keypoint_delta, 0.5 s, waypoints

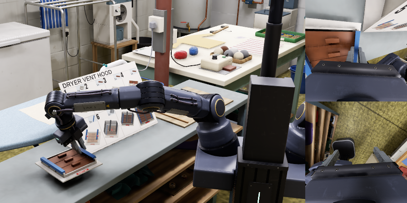R 790 575 1813, 0 100 0, 99 0 -17, 110. L -246 755 1368, 28 91 29, 63 -41 66, 12. Base. Camera 1690, 1 38 92, 100 -2 0

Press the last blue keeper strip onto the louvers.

R501500500499500500499500500 L536492537435533432448509446 B500500500
